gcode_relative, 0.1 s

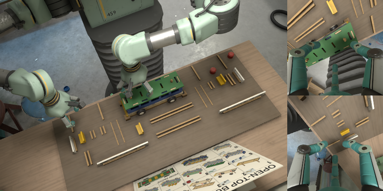R 373 -339 169, 0 0 -100, 50 -87 0, 46, tips 0 -31 147, 27 16 147, -27 15 146. L 373 -60 173, 0 1 -100, -2 -100 -1, 88, tips 0 53 147, 45 -26 147, -45 -26 147. Base. Camera 781 -131 914, -44 9 -89, 38 92 -9

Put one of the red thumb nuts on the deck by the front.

T1 G91 G1 X0.0 Y0.0 Z0.0 A0.0 B0.0 C0.0 S46.3
T2 G91 G1 X0.1 Y1.8 Z-0.6 A0.0 B0.0 C0.0 S89.8
